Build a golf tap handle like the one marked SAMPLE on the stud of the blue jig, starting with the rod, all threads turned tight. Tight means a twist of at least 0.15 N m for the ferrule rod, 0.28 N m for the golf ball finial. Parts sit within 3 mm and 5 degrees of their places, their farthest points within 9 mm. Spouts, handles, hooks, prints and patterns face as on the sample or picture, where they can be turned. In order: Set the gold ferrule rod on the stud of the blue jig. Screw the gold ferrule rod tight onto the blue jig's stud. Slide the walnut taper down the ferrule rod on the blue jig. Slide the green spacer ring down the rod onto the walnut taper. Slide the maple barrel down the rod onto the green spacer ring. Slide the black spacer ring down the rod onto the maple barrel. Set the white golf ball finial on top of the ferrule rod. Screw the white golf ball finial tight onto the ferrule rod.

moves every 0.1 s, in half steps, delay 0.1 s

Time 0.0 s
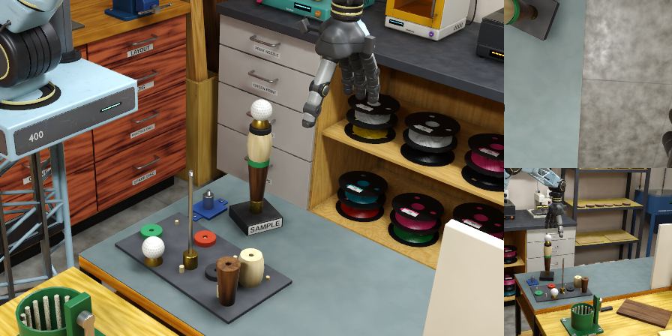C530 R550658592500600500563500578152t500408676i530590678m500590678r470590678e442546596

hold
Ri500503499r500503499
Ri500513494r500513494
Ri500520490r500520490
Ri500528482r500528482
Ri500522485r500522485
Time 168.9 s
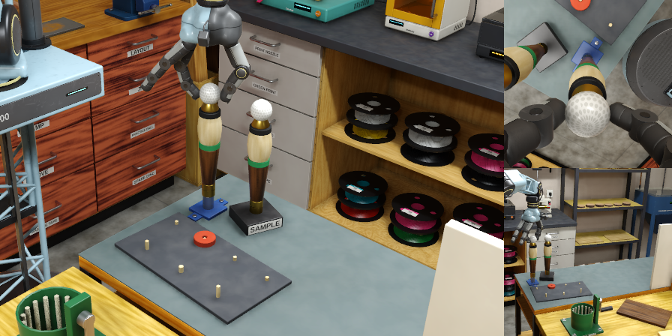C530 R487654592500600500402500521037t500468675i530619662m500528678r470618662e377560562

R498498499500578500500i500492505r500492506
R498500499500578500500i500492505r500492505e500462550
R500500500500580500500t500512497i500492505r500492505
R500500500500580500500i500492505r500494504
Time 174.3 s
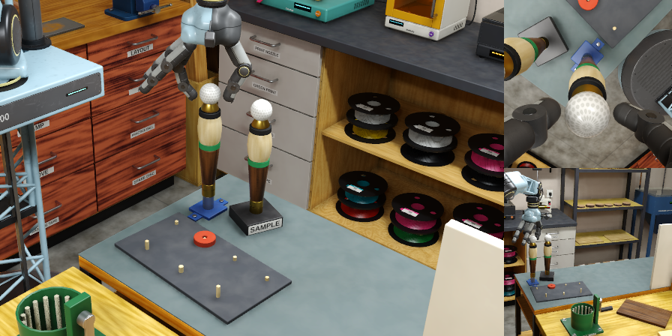C530 R487654591500600500400500503048t500463676i530624658m500534678r470625657e377563559

Rt500505500m500495500
R500500500500502500500t500505500m500495500
Rt500501500m500495500
R500500500500504500500t500502499i500499501m500495498r500499501
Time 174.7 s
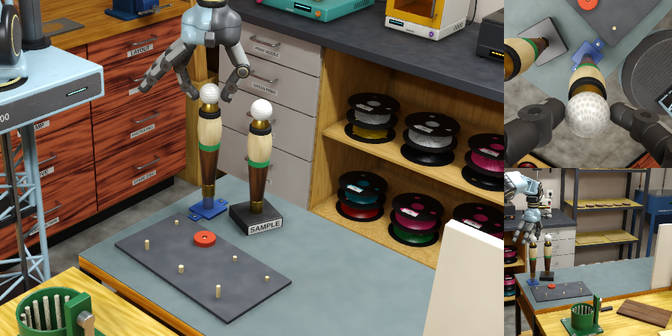C530 R487654591500600500400500504040t500467676i530625657m500530679r470625657e377563560

R500500500500518500500t500507498i500494505m500489496r500494505
R500500500500536500500t500512497i500493506m500483494r500493506
R499500502500558500500i500492506m500482495r500492506e499470531
R500498500500572500500t500512497i500492506m500482495r500492506
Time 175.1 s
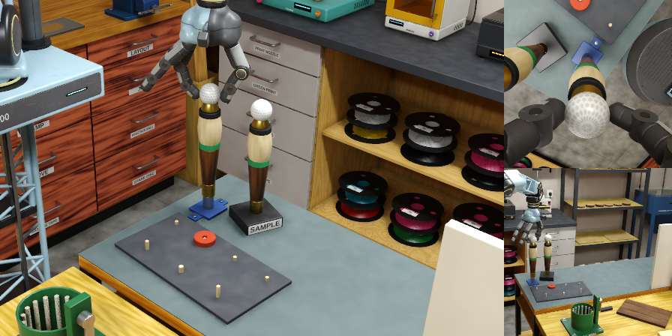C530 R487654592500600500402500521037t500468676i530619661m500528678r470619661e377561562

R500498500500578500500i500492506r500492506
R502498501500578500500i500492505r500492505
R502498501500580500500i500492505r500492505
R500498500500580500500i500492505r500492505
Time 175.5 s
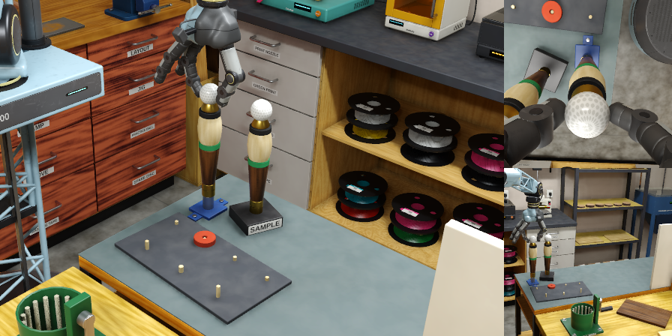C530 R487654592500600500428500569037t500468676i530610668m500528678r470610668e377553571

R502500501498580499500i500492505r500492505
R500500500498578499500i500492505r500492505
R500498500500578500500i500492504r500492504
R502498501500578500500
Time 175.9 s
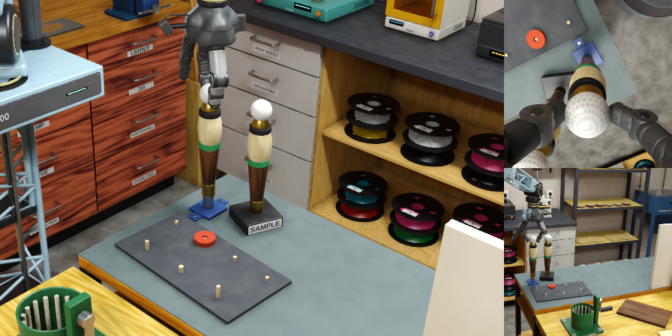C530 R487654592500600500476500597037t500468676i530600674m500528678r470600674e379545584

R502500501500580500500e509478546
R502500501498580499500i500497501r500497501
R500498500500580500500
R502498501500578500500
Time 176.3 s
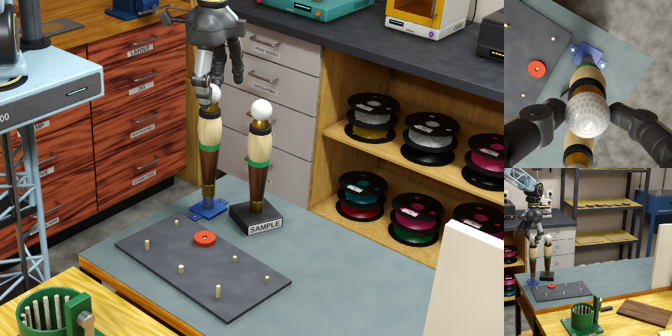C530 R487654592500600500532500595037t500468676i530595676m500528678r470595676e380540594

R502500501500578500500
R500500500498580499500
R500500500500580500500e507490531
R500500500500574500500
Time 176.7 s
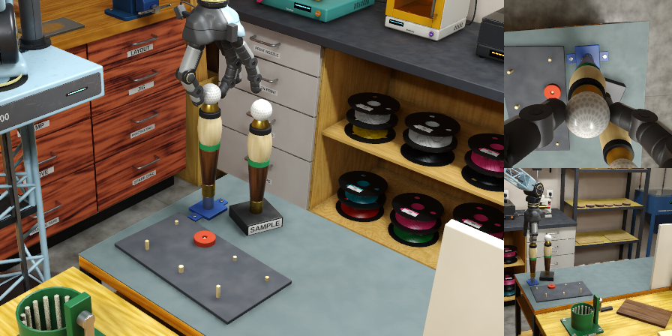C530 R487654592500600500578500563037t500468676i530594676m500528678r470594676e383536602

R500500500500548500500
hold
hold
hold
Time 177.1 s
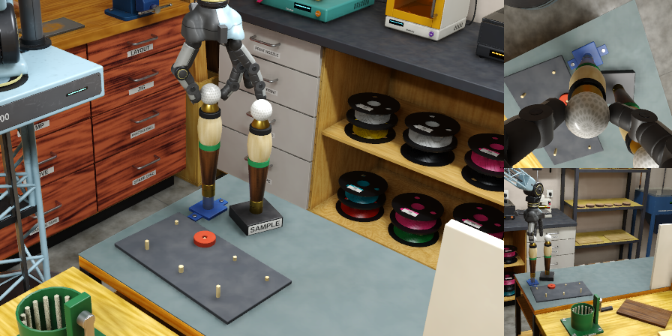C530 R487654592500600500592500539037t500468676i530594676m500528678r470594676e383535606

Rt500506499m500491498
Rt500499500m500499500
Rm500501500
R500500500500502500500
Rt500499500m500501500
R500500500500498500500m500501500
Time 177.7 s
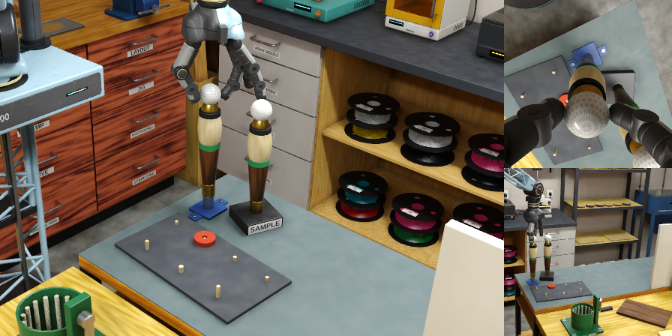C530 R487654592500600500592500538041t500466676i530594676m500530678r470594676e383535606

R500500500500480500500t500495500i500502499m500505500r500502499
R500500500500460500500t500492500i500515492m500508500r500515492
R500498500500442500500i500520489r500517491
R501498498500430500500t500497500i500517490m500504500r500517490e492510464
